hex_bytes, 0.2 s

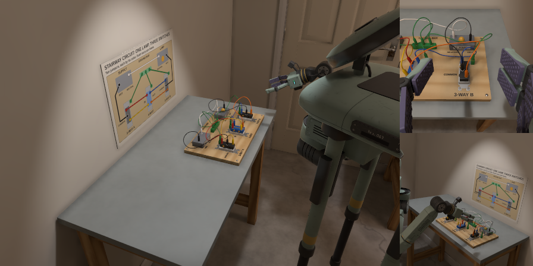R 321 612 1353, -81 46 35, 40 0 92, 82. Base. Camera 823, -1 54 84, 100 2 0

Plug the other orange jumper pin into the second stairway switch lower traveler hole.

805803801800800800046800800800
